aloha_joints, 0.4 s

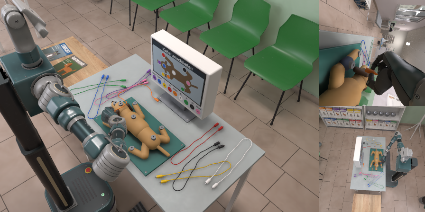R joints 47 82 -95 133 -43 14 18, 316 -94 116, 67 47 -58, -59 81 -1, 2, tips 18 34 106, 19 57 108, 6 45 62, -10 43 56, -22 42 51. Torso joints 753. Base. Camera -40 -985 1209, 39 55 -74, 82 -58 0
[0.819, 1.425, -1.653, 2.315, -0.758, 0.253, 0.310, 0.02, 0.018, 0.034, 0.106, 0.019, 0.057, 0.108, 0.006, 0.045, 0.062, -0.010, 0.043, 0.056, -0.022, 0.042, 0.051, 0.753, 0.000, 0.000, 0.000]

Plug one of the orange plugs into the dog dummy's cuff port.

[0.781, 1.399, -1.650, 2.288, -0.738, 0.242, 0.257, 0.00, 0.019, 0.040, 0.104, 0.019, 0.050, 0.105, 0.007, 0.044, 0.063, -0.011, 0.043, 0.056, -0.021, 0.041, 0.052, 0.753, 0.000, 0.000, 0.000]
